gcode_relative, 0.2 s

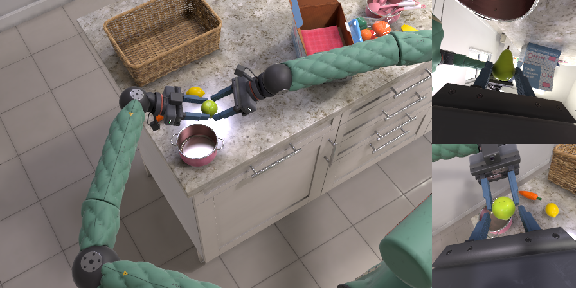R 795 92 161, 37 78 -51, 90 -44 -1, 61. L 811 125 158, -40 -85 -33, 90 -43 -1, 48. Camera -45 522 1500, 47 -23 -85, -51 -86 -5

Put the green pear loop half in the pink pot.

T1 G91 G1 X0.8 Y1.6 Z-0.6 A0.0 B0.1 C0.3 S57.9
T2 G91 G1 X0.0 Y0.6 Z0.0 A0.0 B0.0 C0.0 S44.7
